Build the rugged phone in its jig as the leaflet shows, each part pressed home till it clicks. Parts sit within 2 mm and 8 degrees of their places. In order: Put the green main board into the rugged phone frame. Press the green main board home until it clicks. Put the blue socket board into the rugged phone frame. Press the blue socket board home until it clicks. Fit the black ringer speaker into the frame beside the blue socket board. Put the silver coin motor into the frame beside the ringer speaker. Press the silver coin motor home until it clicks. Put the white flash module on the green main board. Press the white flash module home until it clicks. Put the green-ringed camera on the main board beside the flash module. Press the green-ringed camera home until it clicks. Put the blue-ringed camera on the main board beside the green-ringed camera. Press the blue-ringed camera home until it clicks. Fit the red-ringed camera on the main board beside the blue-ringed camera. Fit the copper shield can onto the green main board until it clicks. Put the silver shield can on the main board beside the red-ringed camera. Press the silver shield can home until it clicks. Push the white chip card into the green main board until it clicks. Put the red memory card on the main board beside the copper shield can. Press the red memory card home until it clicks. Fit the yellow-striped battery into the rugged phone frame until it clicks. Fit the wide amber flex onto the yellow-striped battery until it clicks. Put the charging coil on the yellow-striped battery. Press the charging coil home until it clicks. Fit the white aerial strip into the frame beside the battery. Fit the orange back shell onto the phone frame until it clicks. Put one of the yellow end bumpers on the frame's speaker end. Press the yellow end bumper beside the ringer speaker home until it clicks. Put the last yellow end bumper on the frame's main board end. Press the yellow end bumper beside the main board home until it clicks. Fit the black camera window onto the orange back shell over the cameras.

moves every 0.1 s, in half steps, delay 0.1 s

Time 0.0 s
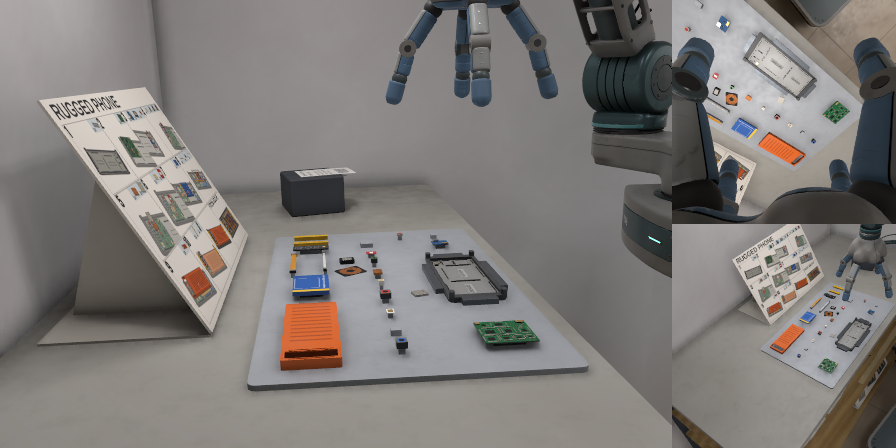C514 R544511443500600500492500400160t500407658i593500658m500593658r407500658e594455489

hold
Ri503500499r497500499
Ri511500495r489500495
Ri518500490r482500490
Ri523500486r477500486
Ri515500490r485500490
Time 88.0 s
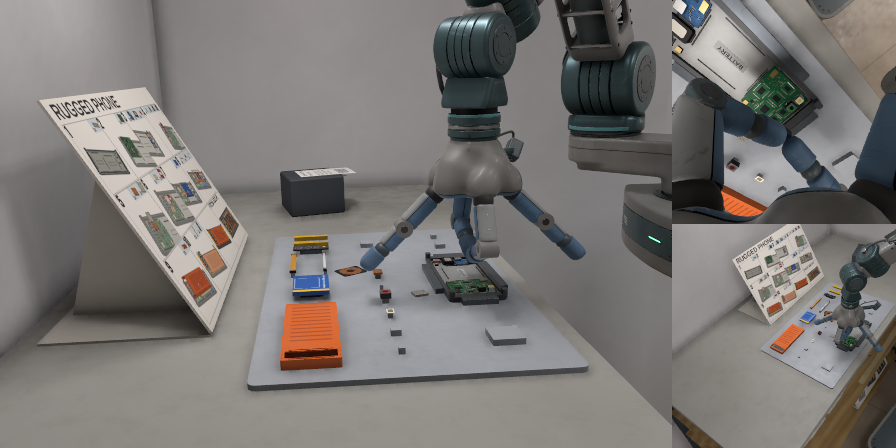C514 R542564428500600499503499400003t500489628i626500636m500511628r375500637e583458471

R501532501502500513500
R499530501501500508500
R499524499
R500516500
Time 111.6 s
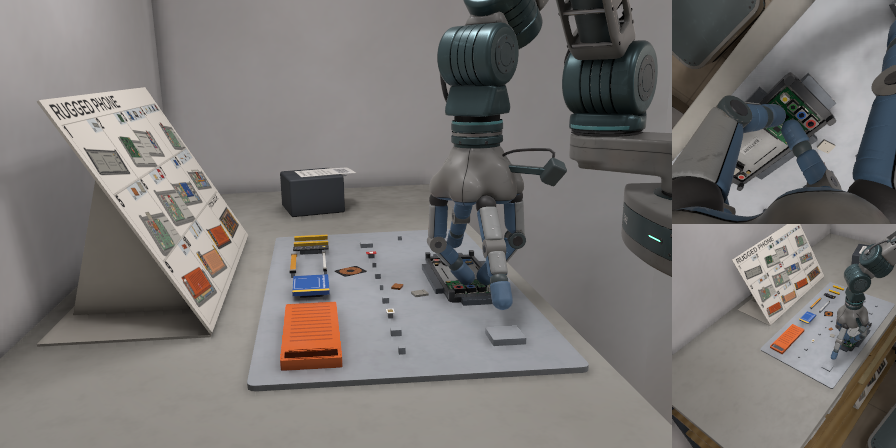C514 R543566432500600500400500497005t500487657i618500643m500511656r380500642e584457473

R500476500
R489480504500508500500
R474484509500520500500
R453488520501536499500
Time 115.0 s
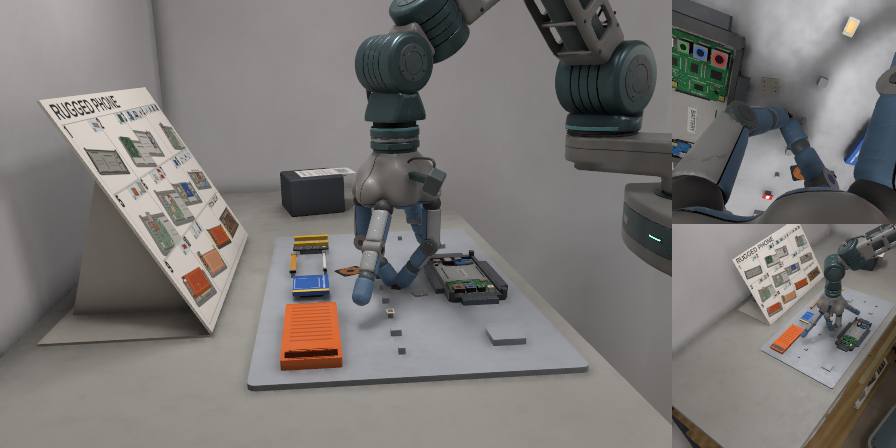C514 R520568437500600500409500541000t500493657i624500638m500507657r376500638e570463471

Ri493500506r507500506
R500494500i493500505r507500505
R500484500i493500505r507500505
R500474500i493500505r507500505
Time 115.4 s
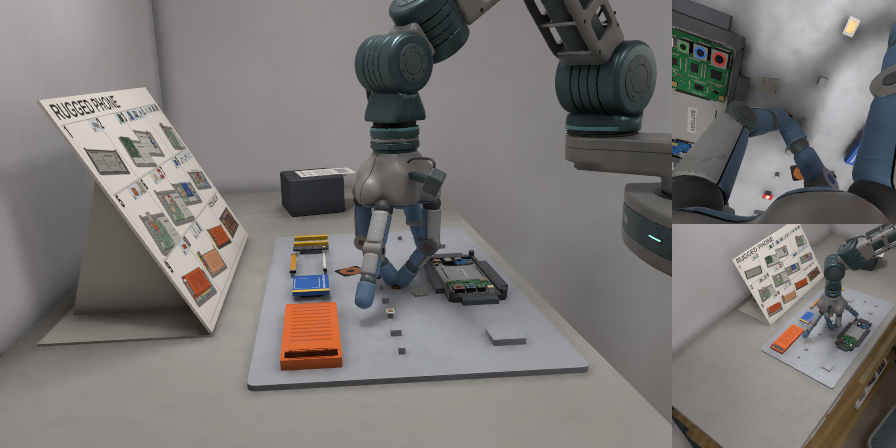C514 R520568437500600500409500541000t500494656i617500645m500506656r383500644e570463471

R503470500500498500500i493500505r507500505
R513476498500492500500i493500505r507500505e520492510
R527484494500484500500i495500503
R550486488500474500500i499500501r501500501
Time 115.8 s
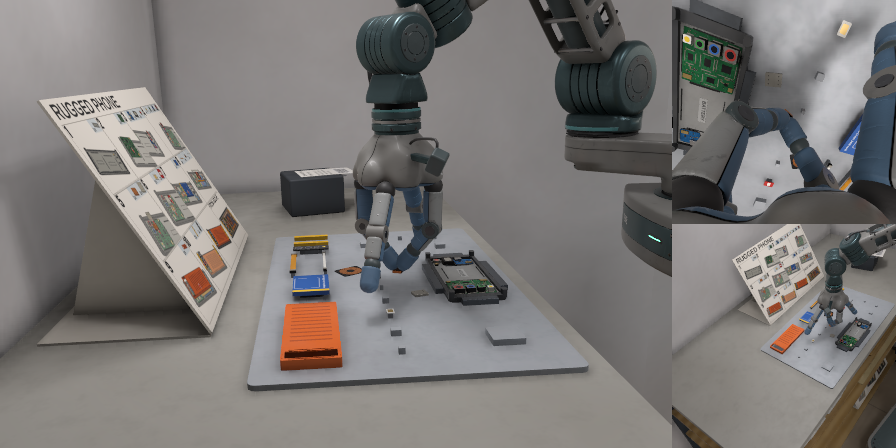C514 R521562437500600500408500538000t500494656i607500651m500506656r393500651e573461473

R570490484500462500500i501500499r497500498
R578496484500456500500i500500499
R576502484501458499500i502500499r497500498
R559508488501468499500i501500499
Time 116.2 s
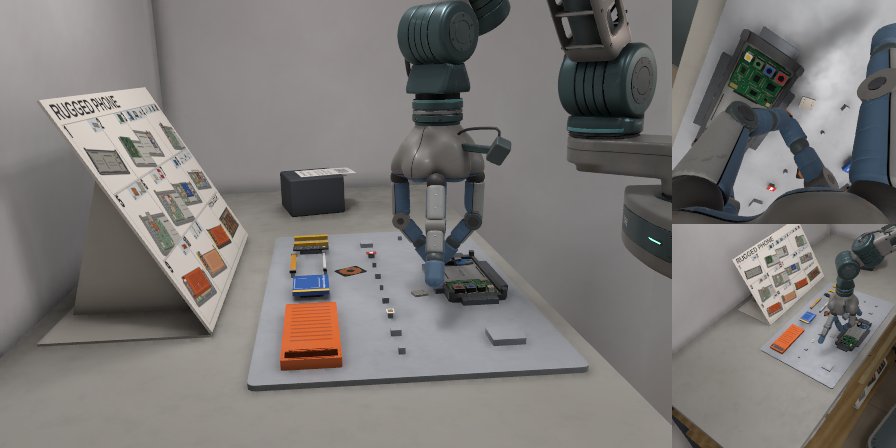C514 R534560434499600500401499514000t500494656i606500652m500506656r392500651e582457474

R539510492500480497500i497500501
R518508497499490499500i498500501
R506504500i496500502
Ri495500502
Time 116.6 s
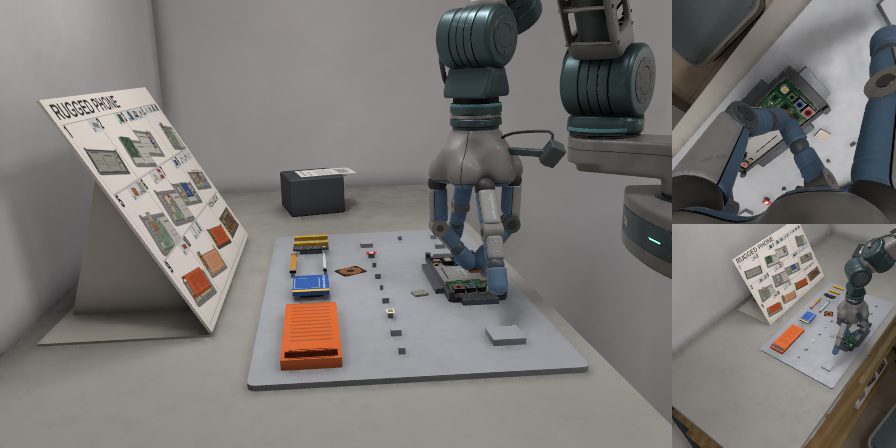C514 R543561432500600500400500496000t500494656i605500652m500506656r391500650e586455474

Ri496500502
Ri496500502
R499512499500502500500i496500502
R499524499
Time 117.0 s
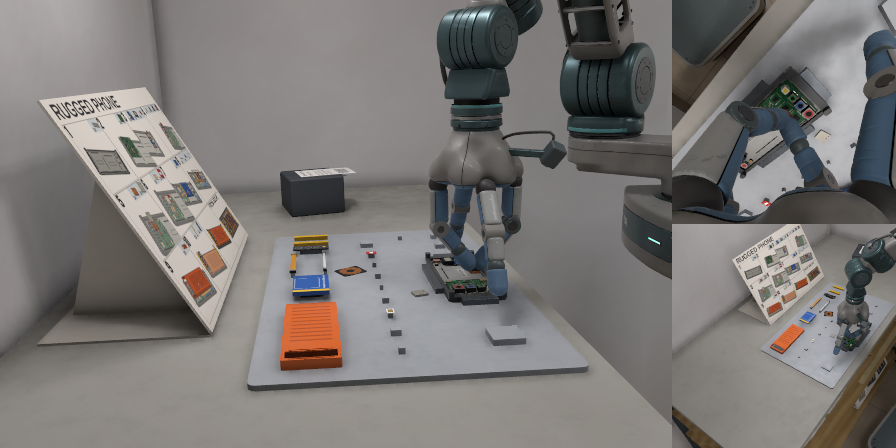C514 R543562432500600500400500496000t500494656i600500655m500506656r391500650e586455475

R499524499501502499500
R500516500
R500510500
R500508500
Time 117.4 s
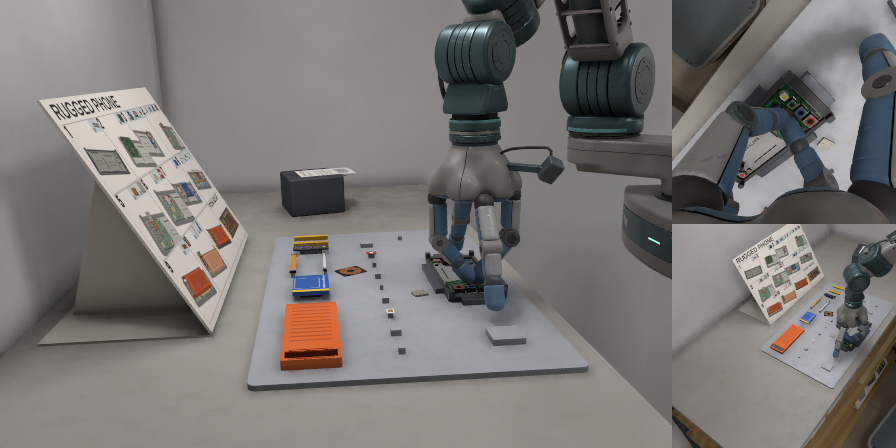C514 R543566432501600500400501498000t500494656i597500656m500506656r391500650e583457472

R500510500
R500514500
hold
hold
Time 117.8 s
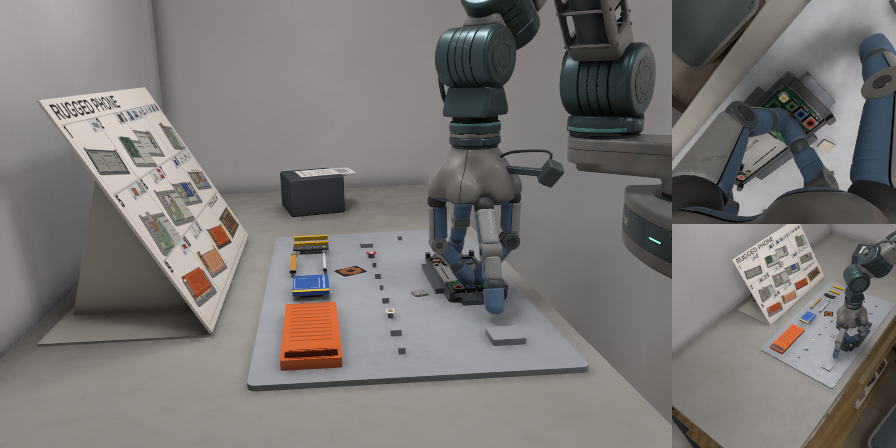C514 R543567432500600500400500498000t500494656i597500656m500506656r391500650e583457472

hold
R501502501t500525481i503500499m500463468r498500499
R501496501t500513491i513500493m500479484r494500496
Rt500497499i519500488m500500498r491500493
R500494500t500491501i518500488m500508501
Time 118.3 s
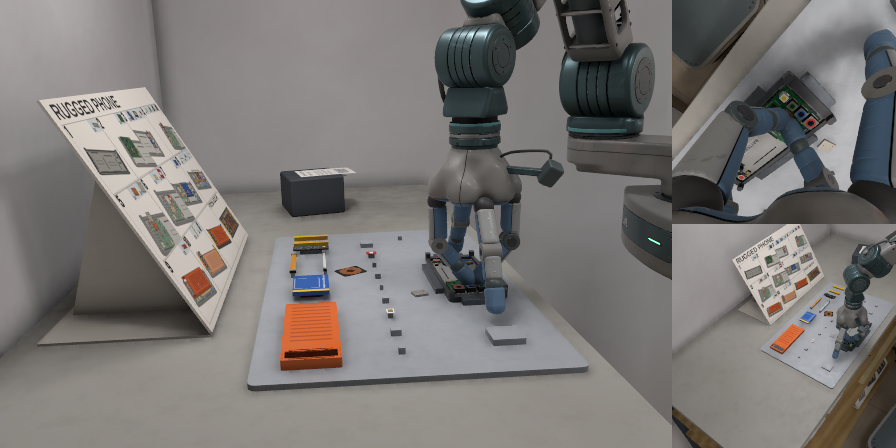C514 R543566432500600500400500498000t500494656i604500653m500507656r388500648e583457472

R500492500i514500490r494500495
R500488500i510500492r494500495
R500482500i507500494r495500495
R499476499500502500500r495500495
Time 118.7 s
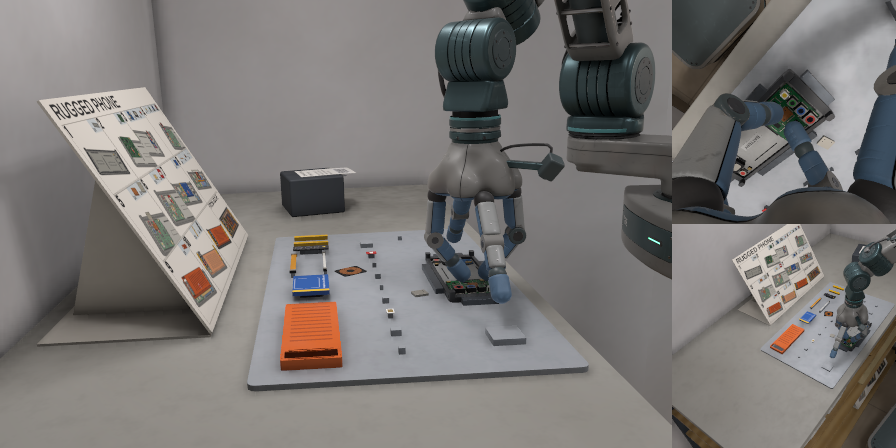C514 R543564432500600500400500498010t500485657i622500640m500514657r380500642e584456473

R496482499500512500500
R490488499500524500500
R484492500500546500500
R477492499500564500500
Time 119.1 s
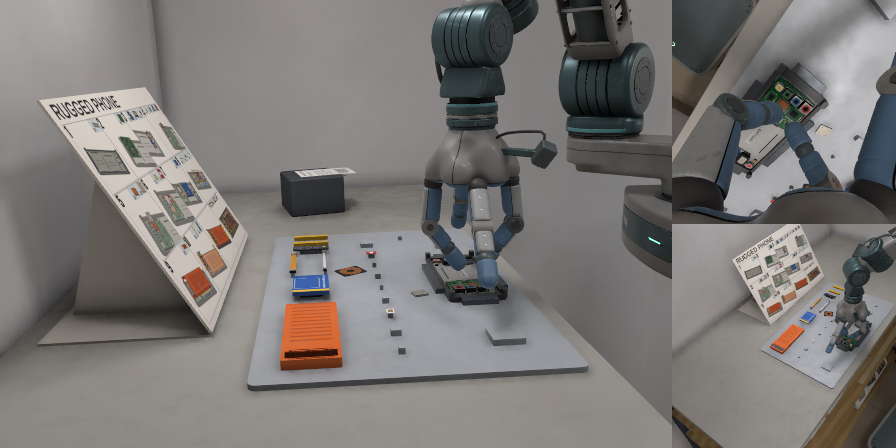C514 R542561432500600500401500511010t500485657i624500638m500514657r376500638e585455474

R474494499500574500500
R472496499501578501500e487512497
R472498499501578501500e487516497
R473500500500576500500
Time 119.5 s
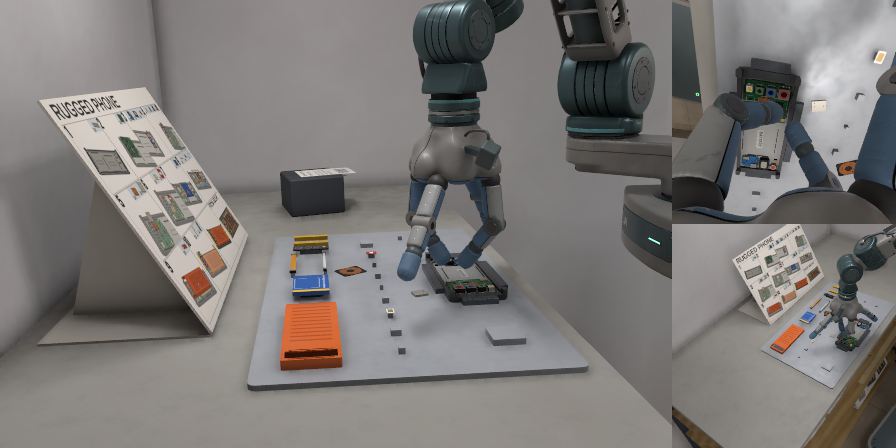C514 R536560432500600501421500562010t500485657i624500638m500514657r376500638e582457473

R474502499500576500500
R474504499499572501500
R480506498499554501500
R487506499500534500500
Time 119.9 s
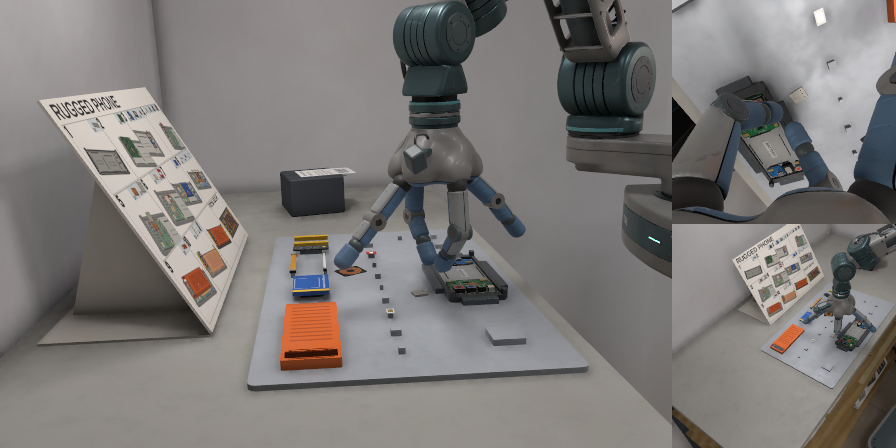C514 R531560432500600500464500593010t500485657i624500638m500514657r376500638e579459472

R494504500500518500500
hold
hold
hold
